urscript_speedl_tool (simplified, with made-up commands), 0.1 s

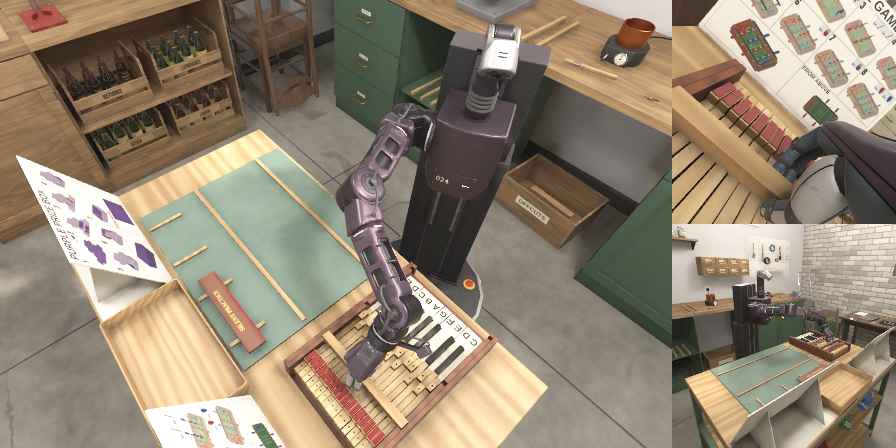R 64 896 285, -1 100 -1, -77 -1 -64, 20, tips 13 22 105, 20 55 105, 6 55 105, -8 34 49, -17 32 45. Base. Camera 967, 0 78 62, 100 0 0

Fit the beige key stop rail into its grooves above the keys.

speedl(in_tool([0.000, 0.000, 0.000, 0.00, 0.00, 0.00]), a=5)
rq_move(94)
set_thumb([0.000, -0.069, 0.000])
set_index([-0.001, 0.072, 0.000])
set_middle([-0.005, 0.076, 0.000])
set_ring([0.001, 0.003, 0.025])
set_little([-0.004, 0.000, 0.022])
set_base([0.000, 0.000, 0.00])
